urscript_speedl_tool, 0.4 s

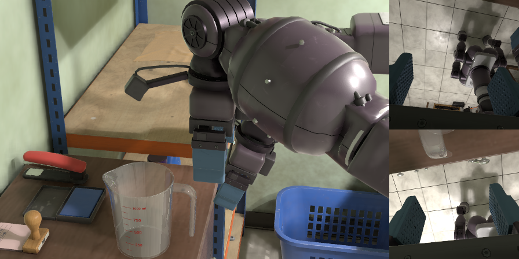R 64 600 902, -36 93 6, 16 0 99, 81. L 28 403 687, 0 100 0, 17 0 99, 94. Camera 1691, 0 47 88, 100 0 0

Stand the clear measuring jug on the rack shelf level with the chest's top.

speedl(in_tool([0.002, -0.020, 0.001, 0.00, 0.00, 0.00]), a=5) # right
rq_move(36) # right
speedl(in_tool([0.000, -0.001, 0.000, 0.00, 0.00, 0.00]), a=5) # left
rq_move(0) # left
